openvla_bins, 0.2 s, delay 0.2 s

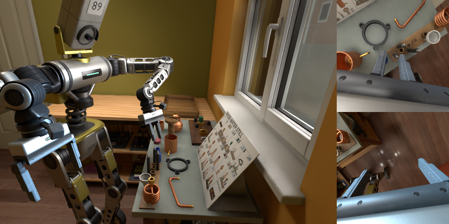R -268 159 455, 17 94 29, -34 33 -88, 110. L -53 117 876, 27 96 4, -74 23 -63, 27. Base. Camera 579, 2 -93 -36

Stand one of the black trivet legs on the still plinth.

128 128 128 128 128 128 255 128 130 127 128 128 128 64 128 128 128
